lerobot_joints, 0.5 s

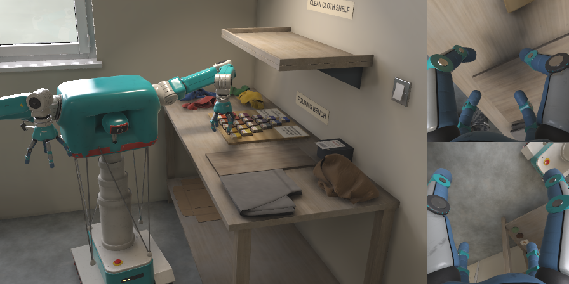R joints 86 80 -56 112 108 -102 -35, 419 -317 956, 0 1 -100, 0 100 1, 126, tips 0 -73 123, 72 0 123, 0 72 123, -72 0 123. L joints -36 104 54 123 -71 92 132, 311 444 914, 1 1 -100, -13 99 0, 72, tips 0 43 123, 43 0 123, 0 -43 123, -42 0 123. Torso joints 300. Base. Camera 1997 -448 1623, -83 41 -38, 44 90 1
{"right_j1.pos": 86.4, "right_j2.pos": 80.5, "right_j3.pos": -55.6, "right_j4.pos": 112.3, "right_j5.pos": 107.6, "right_j6.pos": -101.6, "right_j7.pos": -35.4, "right_grip.pos": 100, "right_thumb_x.pos": 0.0, "right_thumb_y.pos": -72.6, "right_thumb_z.pos": 123.2, "right_index_x.pos": 72.4, "right_index_y.pos": 0.0, "right_index_z.pos": 123.3, "right_middle_x.pos": 0.0, "right_middle_y.pos": 72.4, "right_middle_z.pos": 123.3, "right_ring_x.pos": -72.4, "right_ring_y.pos": 0.0, "right_ring_z.pos": 123.3, "left_j1.pos": -35.8, "left_j2.pos": 104.1, "left_j3.pos": 53.8, "left_j4.pos": 122.7, "left_j5.pos": -71.2, "left_j6.pos": 92.2, "left_j7.pos": 131.7, "left_grip.pos": 57, "left_thumb_x.pos": 0.0, "left_thumb_y.pos": 42.8, "left_thumb_z.pos": 123.0, "left_index_x.pos": 42.6, "left_index_y.pos": 0.0, "left_index_z.pos": 123.4, "left_middle_x.pos": 0.0, "left_middle_y.pos": -42.7, "left_middle_z.pos": 123.4, "left_ring_x.pos": -42.5, "left_ring_y.pos": 0.0, "left_ring_z.pos": 123.1, "t1.pos": 300.2, "forward.pos": 0.0, "left.pos": 0.0, "turn_left.pos": 0.0}

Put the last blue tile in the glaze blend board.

{"right_j1.pos": 86.4, "right_j2.pos": 80.4, "right_j3.pos": -55.6, "right_j4.pos": 112.3, "right_j5.pos": 107.6, "right_j6.pos": -101.6, "right_j7.pos": -35.4, "right_grip.pos": 100, "right_thumb_x.pos": 0.0, "right_thumb_y.pos": -72.5, "right_thumb_z.pos": 123.2, "right_index_x.pos": 72.3, "right_index_y.pos": 0.0, "right_index_z.pos": 123.3, "right_middle_x.pos": 0.0, "right_middle_y.pos": 72.3, "right_middle_z.pos": 123.3, "right_ring_x.pos": -72.3, "right_ring_y.pos": 0.0, "right_ring_z.pos": 123.3, "left_j1.pos": -32.9, "left_j2.pos": 115.6, "left_j3.pos": 54.0, "left_j4.pos": 121.3, "left_j5.pos": -63.4, "left_j6.pos": 87.6, "left_j7.pos": 128.8, "left_grip.pos": 58, "left_thumb_x.pos": 0.0, "left_thumb_y.pos": 43.0, "left_thumb_z.pos": 123.0, "left_index_x.pos": 42.9, "left_index_y.pos": 0.0, "left_index_z.pos": 123.4, "left_middle_x.pos": 0.0, "left_middle_y.pos": -43.1, "left_middle_z.pos": 123.4, "left_ring_x.pos": -42.8, "left_ring_y.pos": 0.0, "left_ring_z.pos": 123.1, "t1.pos": 300.2, "forward.pos": 0.0, "left.pos": 0.0, "turn_left.pos": 0.0}
